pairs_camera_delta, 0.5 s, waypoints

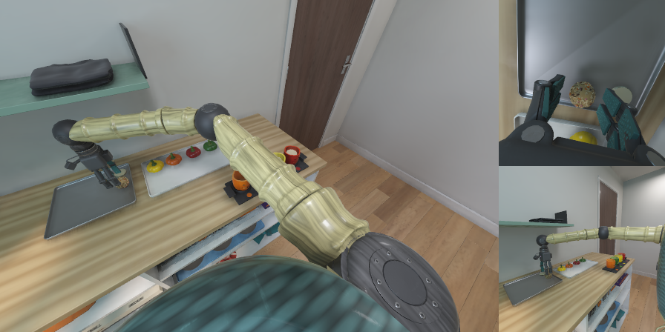R -592 51 721, 1 70 71, -48 -62 62, 68. Base. Head -29 45. Camera 1438, 0 -70 -71

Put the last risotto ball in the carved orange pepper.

position x=-6 y=+18 z=+22 rotation rx=+0.1 ry=-0.2 rz=+0.2 | base forward=+0 left=+0 turn_left=+0.0
